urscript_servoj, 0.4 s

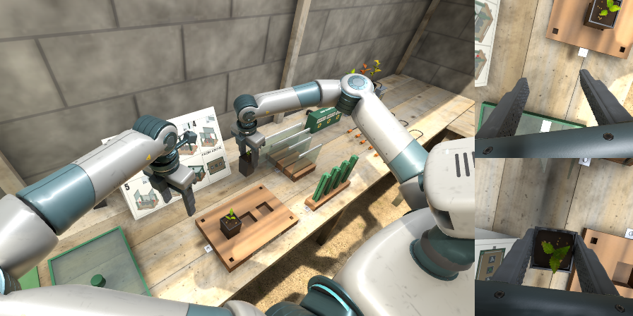R joints 108 13 -106 88 -79 89 -30, 632 -47 973, 6 -20 -98, -98 -21 -1, 53. L joints 129 58 -113 121 -67 82 -1, 493 285 1055, 4 -12 -99, -87 -50 2, 74. Torso joints 645. Base. Camera 74 390 1612, 62 -42 -67, -51 -86 7
servoj([1.8845, 0.2194, -1.8532, 1.5400, -1.3751, 1.5512, -0.5264]) # right
rq_move(150) # right
servoj([2.2438, 1.0096, -1.9758, 2.1132, -1.1652, 1.4255, -0.0251]) # left
rq_move(108) # left
set_torso([0.645])
set_base([0.000, 0.000, 0.0000])

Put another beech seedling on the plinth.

servoj([1.9060, 0.1339, -1.8086, 1.7730, -1.3142, 1.5258, -0.1620]) # right
rq_move(158) # right
servoj([2.2170, 1.1378, -1.9997, 1.8905, -1.2457, 1.4256, -0.0160]) # left
rq_move(102) # left
set_base([0.000, 0.000, 0.0004])
